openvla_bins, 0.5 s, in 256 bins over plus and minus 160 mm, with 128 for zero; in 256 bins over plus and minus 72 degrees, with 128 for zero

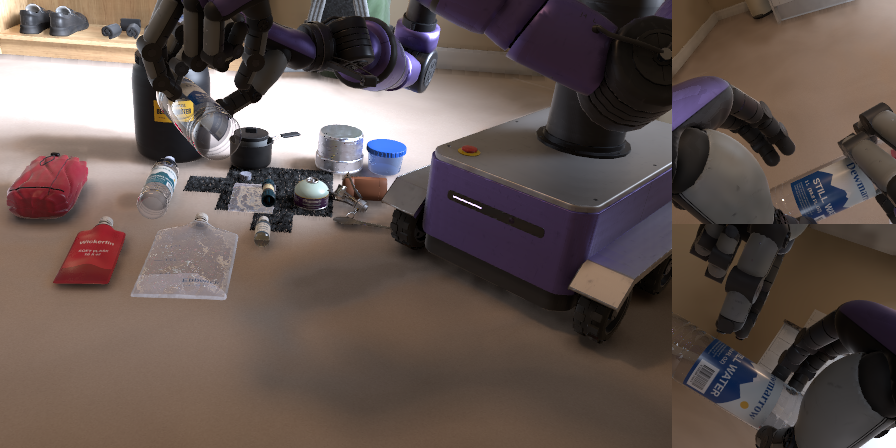R -241 -213 1117, -70 70 -12, -47 -59 -65, 60, tips 26 43 217, 41 129 219, 11 129 218, -18 75 98, -39 73 89. L -192 -219 995, -20 77 60, 86 -16 49, 88, tips 26 -25 218, 41 -139 220, 11 -139 220, -17 -70 115, -37 -69 104. Camera 755, 7 -89 -45

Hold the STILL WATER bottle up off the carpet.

129 127 128 128 128 128 69 128 128 128 128 128 128 128 129 129 128 128 127 128 128 128 128 128 128 128 128 128 133 128 128 128 128 128 128 128 128 128 128 128 128 128 128 128
